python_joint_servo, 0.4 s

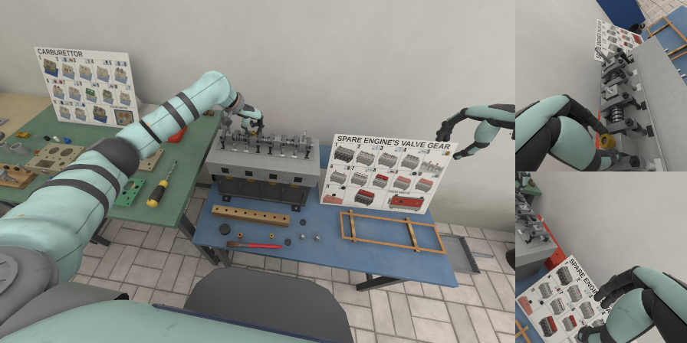R joints 52 100 -39 123 105 -69 53, 428 -329 1168, 0 0 -100, 98 21 0, 36, tips 12 15 104, 18 64 106, 3 63 105. L joints 59 36 -41 74 97 -79 -1, 576 109 1007, -1 2 -100, -51 86 2, 10, tips 12 -23 104, 13 -56 105, 5 -37 59. Torso joints 337. Base. Head 9 51. Camera 90 11 1458, 59 10 -80, 16 -99 -1
right.servo_j([0.907, 1.752, -0.672, 2.154, 1.834, -1.207, 0.930])
right.gripper.move(0.036)
right.move_thumb(0.012, 0.015, 0.104)
right.move_index(0.018, 0.064, 0.106)
right.move_middle(0.003, 0.063, 0.105)
left.servo_j([1.024, 0.623, -0.718, 1.293, 1.686, -1.374, -0.018])
left.gripper.move(0.010)
left.move_thumb(0.012, -0.023, 0.104)
left.move_index(0.013, -0.056, 0.105)
left.move_middle(0.005, -0.037, 0.059)
torso.move(0.337)
base.move(0.000, 0.000, 0.000)
head.move(0.162, 0.891)

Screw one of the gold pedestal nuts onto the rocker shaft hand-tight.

right.servo_j([0.908, 1.748, -0.674, 2.151, 1.832, -1.209, 0.930])
right.move_thumb(0.013, 0.016, 0.104)
right.move_index(0.018, 0.063, 0.106)
left.servo_j([1.000, 0.616, -0.820, 1.559, 1.114, -1.561, 1.260])
left.gripper.move(0.011)
left.move_middle(0.005, -0.037, 0.062)
head.move(0.164, 0.891)
